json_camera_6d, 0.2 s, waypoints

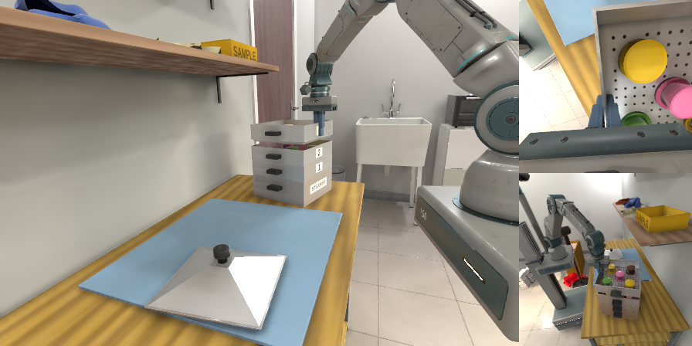R 208 -142 995, 5 97 26, -79 -12 60, 3. Camera 382, -4 -96 -27
{"arm": {"position": [0.208, -0.142, 0.995], "rotation": [-0.611, 0.231, -0.757, -0.791, -0.122, 0.600], "gripper": 0.003}}

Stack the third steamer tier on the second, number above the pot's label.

{"arm": {"position": [0.209, -0.124, 1.000], "rotation": [-0.611, 0.231, -0.758, -0.791, -0.143, 0.594], "gripper": 0.000}}
